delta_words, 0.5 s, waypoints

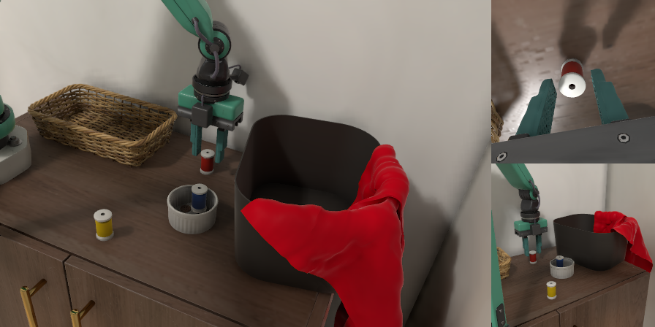R -29 464 733, 0 100 0, 92 0 -38, 38. Camera 511, 5 55 83, 100 -9 0

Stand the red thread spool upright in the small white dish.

R down 1 close 10
